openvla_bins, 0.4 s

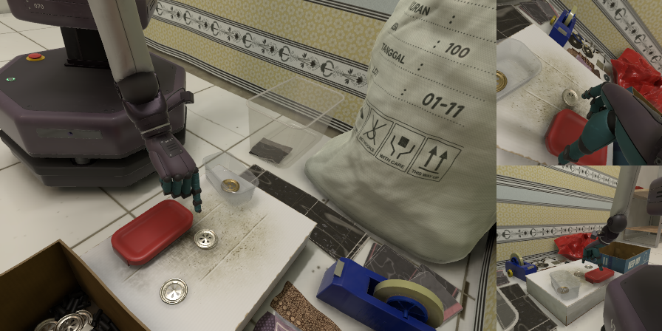R -149 60 640, -17 79 59, 75 49 -44, 72, tips 15 -12 123, 15 106 124, 6 44 74, -10 40 66, -22 39 59. Camera 641, 12 -77 -63

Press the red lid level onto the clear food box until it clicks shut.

99 155 113 134 128 121 191 128 128 128 128 128 128 128 128 128 128 128 128 128 128 128
